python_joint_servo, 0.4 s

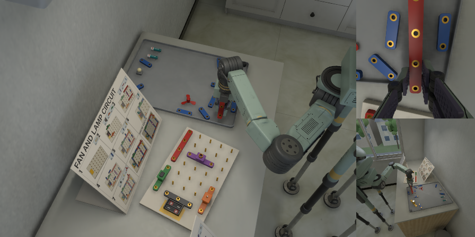R joints -71 100 80 127 76 92 28, 597 36 57, 0 0 -100, -100 -7 0, 19. Torso joints 577. Base. Camera 554 939 1227, 14 -56 -82, -96 -28 3
arm.servo_j([-1.235, 1.738, 1.394, 2.223, 1.332, 1.603, 0.495])
arm.gripper.move(0.019)
torso.move(0.577)
base.move(0.000, 0.000, 0.000)

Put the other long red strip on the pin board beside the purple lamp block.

arm.servo_j([-1.249, 1.761, 1.346, 2.203, 1.285, 1.631, 0.517])
arm.gripper.move(0.011)
